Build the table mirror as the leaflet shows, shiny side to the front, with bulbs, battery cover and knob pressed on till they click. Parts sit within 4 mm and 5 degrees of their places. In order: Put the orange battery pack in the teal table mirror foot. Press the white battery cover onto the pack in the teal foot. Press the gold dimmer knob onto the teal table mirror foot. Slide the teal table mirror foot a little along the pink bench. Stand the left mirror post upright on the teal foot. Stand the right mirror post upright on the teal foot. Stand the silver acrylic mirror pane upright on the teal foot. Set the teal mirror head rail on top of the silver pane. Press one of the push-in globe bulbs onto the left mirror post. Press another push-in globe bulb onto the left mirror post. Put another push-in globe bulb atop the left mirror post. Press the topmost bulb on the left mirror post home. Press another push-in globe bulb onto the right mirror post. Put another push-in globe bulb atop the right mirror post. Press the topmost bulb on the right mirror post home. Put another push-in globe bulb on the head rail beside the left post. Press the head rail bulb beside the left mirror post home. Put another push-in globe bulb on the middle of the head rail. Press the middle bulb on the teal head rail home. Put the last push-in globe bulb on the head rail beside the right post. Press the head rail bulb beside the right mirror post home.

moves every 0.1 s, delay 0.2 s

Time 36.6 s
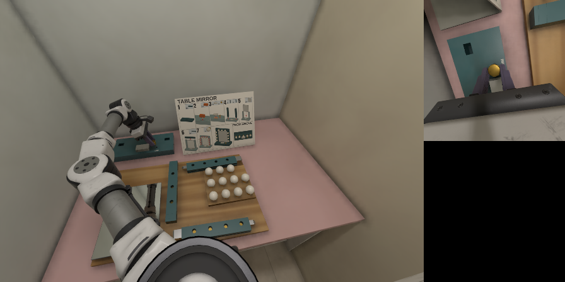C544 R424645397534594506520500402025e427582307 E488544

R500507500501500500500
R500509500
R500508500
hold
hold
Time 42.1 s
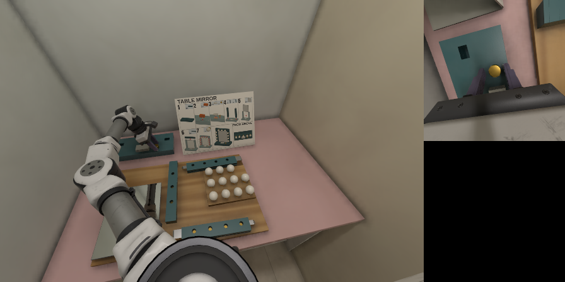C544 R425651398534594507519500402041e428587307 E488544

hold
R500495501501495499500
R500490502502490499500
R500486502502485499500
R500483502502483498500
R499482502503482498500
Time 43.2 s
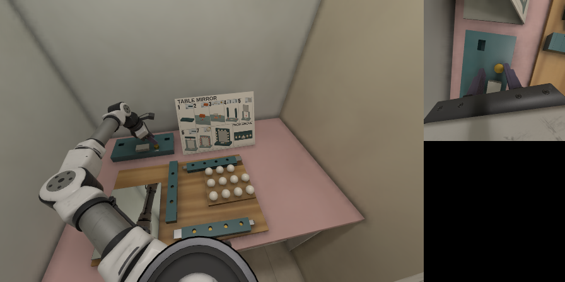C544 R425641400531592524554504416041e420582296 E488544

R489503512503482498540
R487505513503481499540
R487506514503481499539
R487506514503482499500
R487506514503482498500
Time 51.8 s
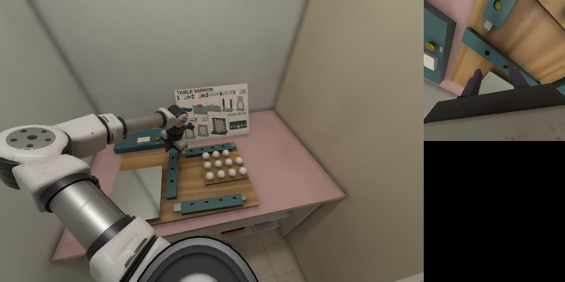C544 R456638370476597503581522445057e424551296 E488544

R532500464488514506500e508504513
R530500465488513507500
R528501465488513507500
R527502466489514506500
R524503466489514507500
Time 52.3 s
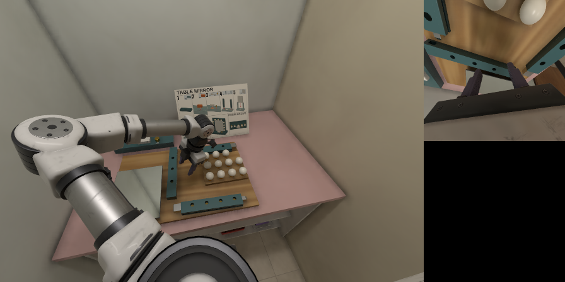C544 R473637350464593490562516423057e429550302 E488544

R522504467490514508500
R520505468491514508500
R518506468491514507500
R516508470492514507500
R513509473493513507500
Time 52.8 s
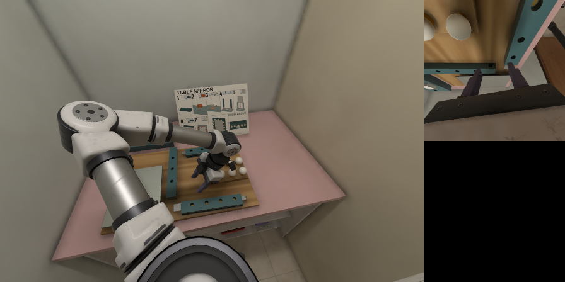C544 R486640332448584486537507407057e439549313 E488544

R510509478495511506500e524502518
R507508484496508504500e521501514
R504506491498504502500
R501504497499502501500
hold
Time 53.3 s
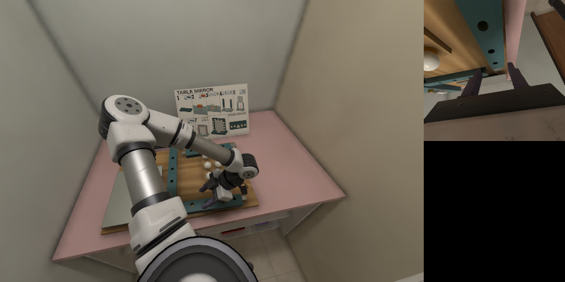C544 R491644320437577489517500401057e451551323 E488544

hold
hold
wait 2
R500510498
R501519497500500499500
R501521498
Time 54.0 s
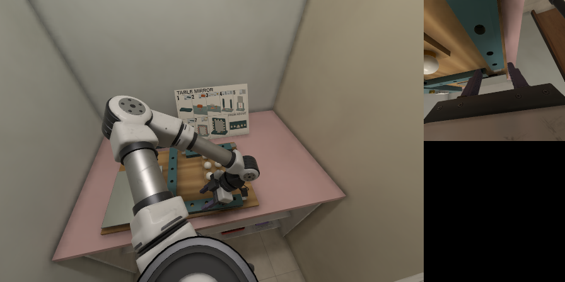C544 R491645320437577490516500401057e452552324 E488544

R500518500
R500515500
R500512500
R500508500
R500504500
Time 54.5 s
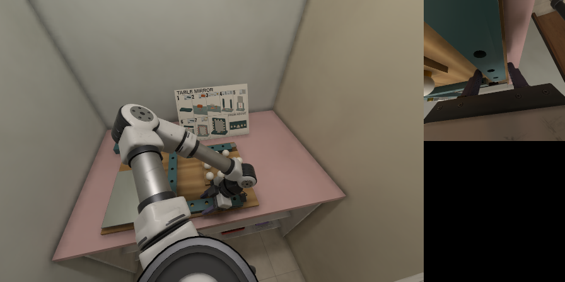C544 R491655319437577490516499401057e453559326 E488544

hold
hold
R500500500501500500460
R500500500501500500460
R500500500500500500460
hold
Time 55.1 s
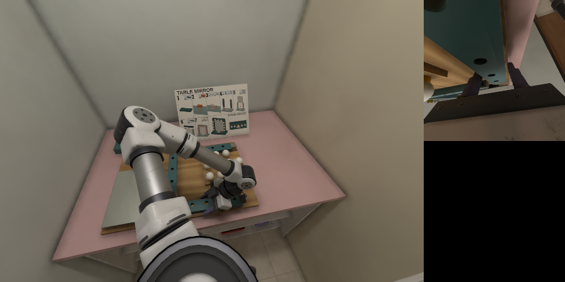C544 R492657319437577490516500401057e454561327 E488544

R500500500500500500460
R500500500500500500490
R500500500500500500490
R500500500500500500490
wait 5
R500488500
R500475500
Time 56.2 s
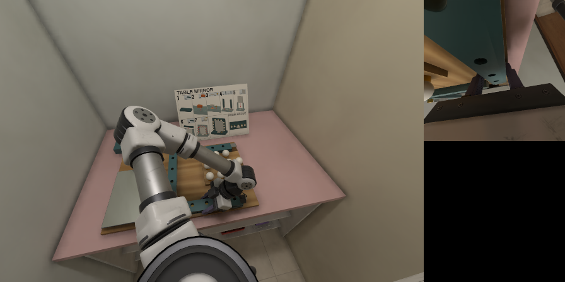C544 R492657319437577490516500401045e454561327 E488544

R498467504501498498500
R496466509502495497500
R490469519504491495500
R485473528506487492500
R481477533508485491500e463495467
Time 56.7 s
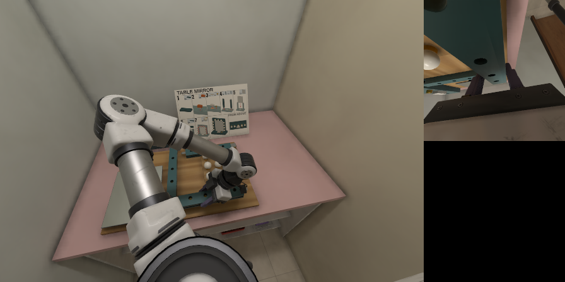C544 R490643322441580489520502402045e449550322 E488544

R478481534509485491500e462507468
R475484534509486491500e469506470
R473485534510487492500
R471486534511487492500
R468487534511487492500
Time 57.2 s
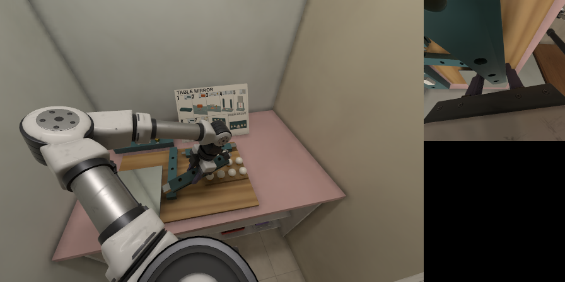C544 R480632338457589488545509411045e432547305 E488544

R465488534511487492500
R464489534512487492500
R463489533513488492500
R462490533513488493500
R460491532514488493500
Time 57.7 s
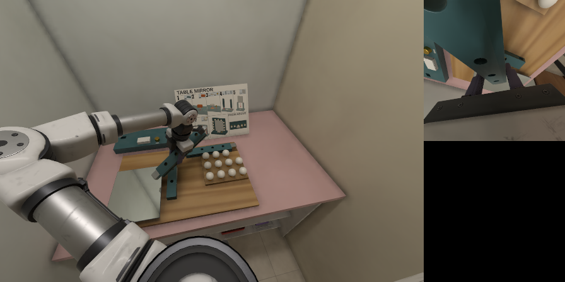C544 R460625358474597499569518430045e422547290 E488544

R459491532514489493500
R459490530514489493500
R459490530514489493500
R459491529515489493500
R459492527515489494500
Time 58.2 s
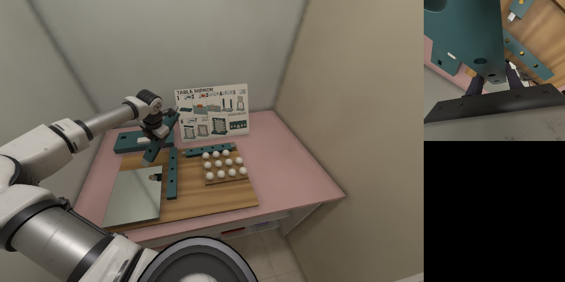C544 R438620375486597519585522452045e416553280 E488544

R459492525515489494500
R460491525515490494500
R460492523515490494500
R460494521515489493500
R460495520515489493500
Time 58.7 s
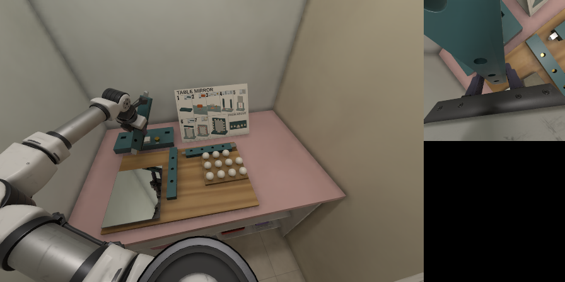C544 R415615389491590543595521477045e412561275 E488544

R460496518515489494500
R460498516515489494500
R460501514515489494500
R461505513514489494500
R463508512513490494500
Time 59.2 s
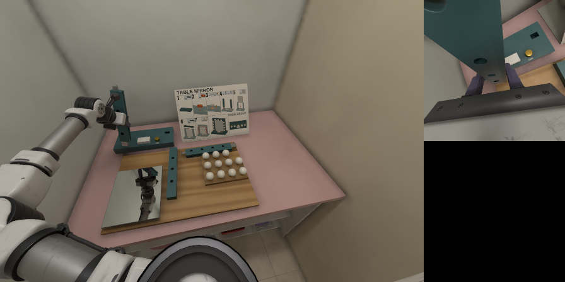C544 R393613399490577563599512502045e410571272 E488544

R471510510511492495500
R480511508508494496500
R490507506504496498500
R497503504
hold
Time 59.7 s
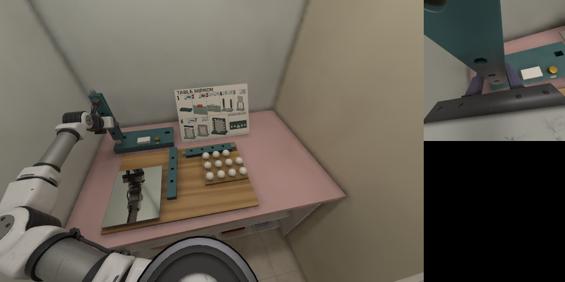C544 R377618403486565575598501518045e410582272 E488544

hold
R500499500
hold
hold
hold
hold
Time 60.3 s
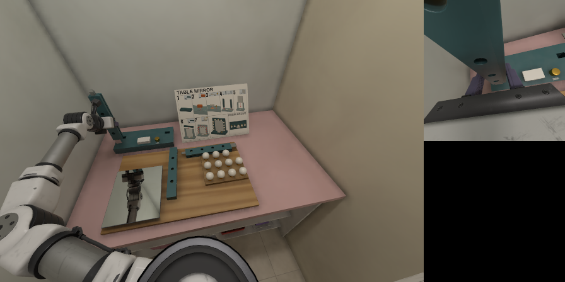C544 R375618404485564575598500519045e410582273 E488544

R498500509501500500500
R496501519
R495502527501500499500
R494501528
R495503522501500500500
R496505515
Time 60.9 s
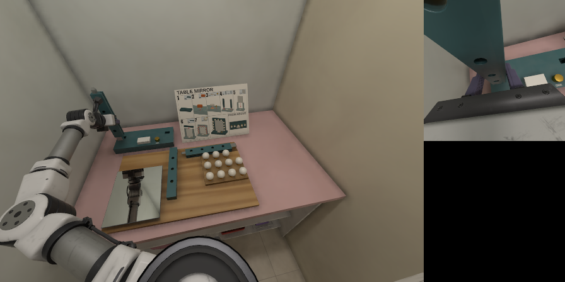C544 R374619411486564576598499519045e413583282 E488544

R497504507
R499503502
R500506500
R500511500
R500509500
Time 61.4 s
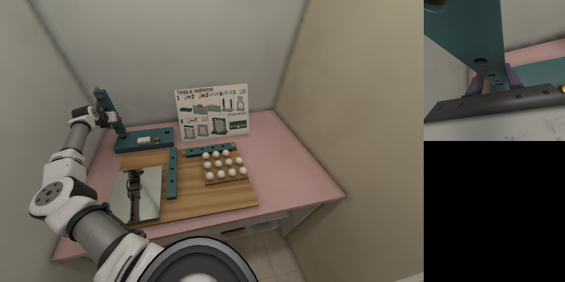C544 R372621418486563576598499519045e417585291 E488544

R500504500
R501501500
hold
R500500500
hold
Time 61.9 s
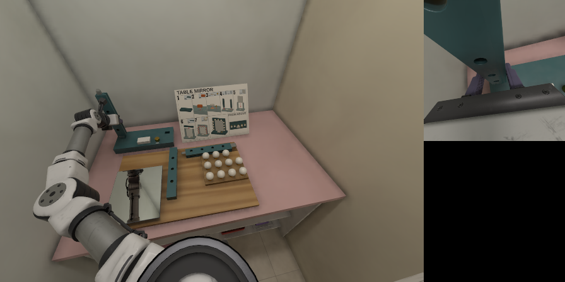C544 R372625418486563576598499519045e418587291 E488544

R500501500
R501505500
R501510500
R501513500
R500512500
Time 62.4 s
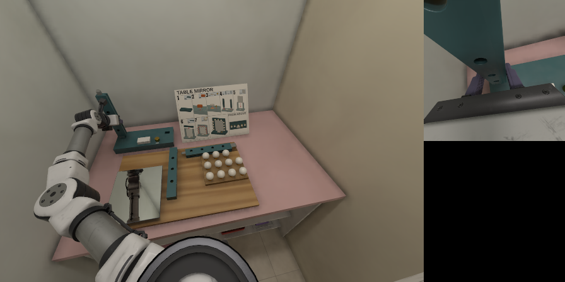C544 R372626418486563576598499519045e418587292 E488544

R500507500
R500503500
R501501500
hold
hold
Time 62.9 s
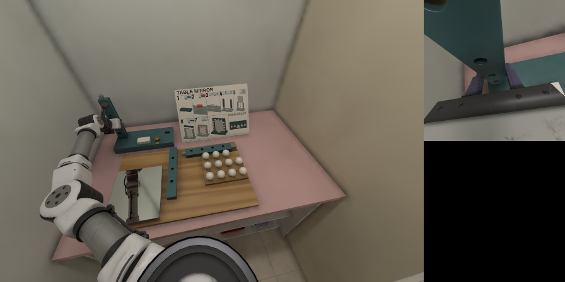C544 R372631418486563576598499519045e418590292 E488544

hold
hold
R500502500500500500511
hold
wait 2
R500499500
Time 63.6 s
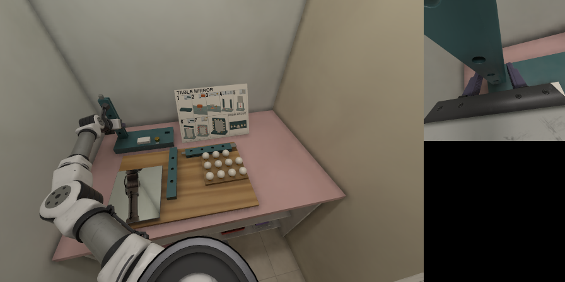C544 R372632418486563576598499519056e418590292 E488544

hold
hold
hold
hold
R502491490
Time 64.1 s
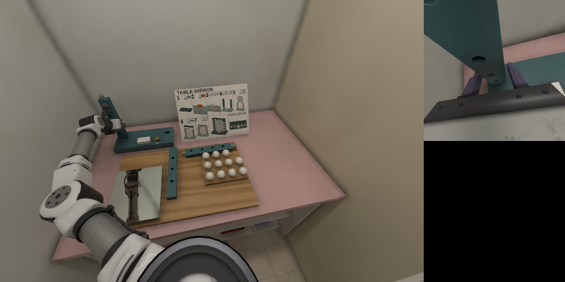C544 R372632418486563576598499519056e418590292 E488544

R505483479500501499500
R509481472499504499500
R517485472498508499500
R526495480497513499500
R534505488496517499500
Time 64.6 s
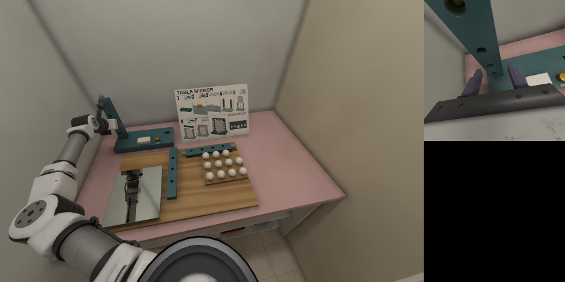C544 R375625410489564576599499516056e413588282 E488544

R540509493496519499500
R542509493497520500500
R544508492497520500500
R546508492496519500500
R547508492497519500500
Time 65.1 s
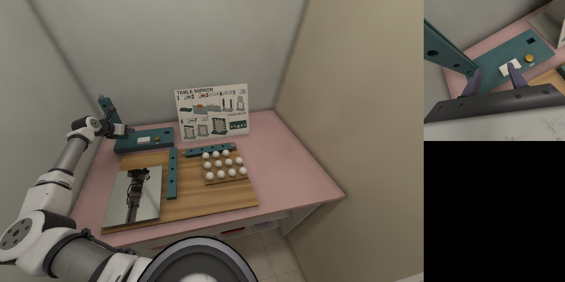C544 R395627404513568572599499484056e411590274 E488544

R548508492497520500500
R548508492498520500500
R548508492498519500500
R548508492498519501500
R548508493499519501500
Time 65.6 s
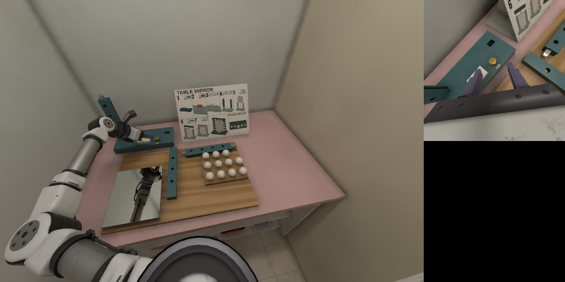C544 R421631399536571560586498450056e412594275 E488544

R548509494500519501500
R548509494500520500500
R546510495500520500500
R546510496500519501500
R545510495500519501500
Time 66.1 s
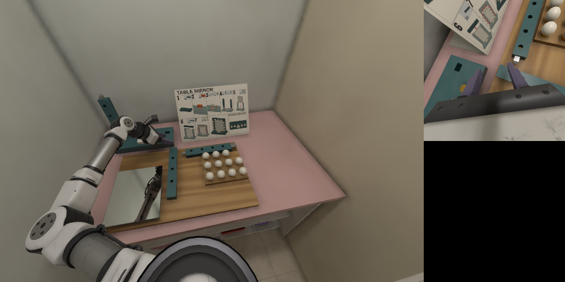C544 R446636396554573543563499422056e415598280 E488544

R544511495500519501500
R541512494499518502500
R538511494499517502500
R530510495499514501500
R522509495499511501500
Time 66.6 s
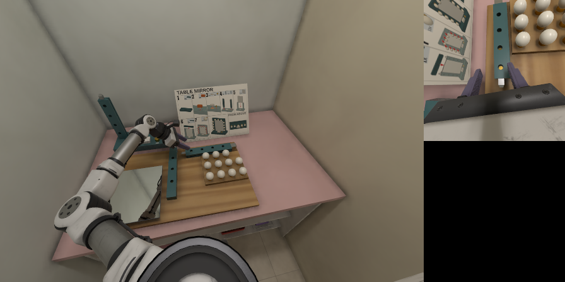C544 R470642393563575522533500406056e420600290 E488544

R512506497
R504504499500502500500
hold
R500501500
hold
